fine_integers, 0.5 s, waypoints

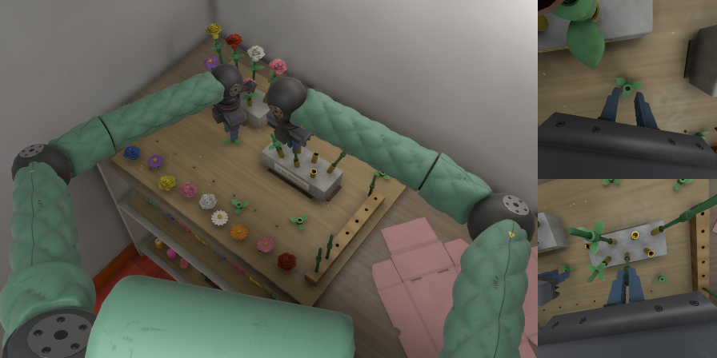R 795 127 987, 18 -7 -98, -35 -93 0, 7. L 884 338 853, 0 0 -100, -67 -74 0, 27. Base. Camera 6 -60 2017, 54 17 -83, 31 -95 0
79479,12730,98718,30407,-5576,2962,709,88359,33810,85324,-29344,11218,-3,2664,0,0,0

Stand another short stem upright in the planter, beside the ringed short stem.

80032,12430,95472,30410,-5581,2951,11,88358,33737,83298,-29247,11527,21,2664,-6,2,5
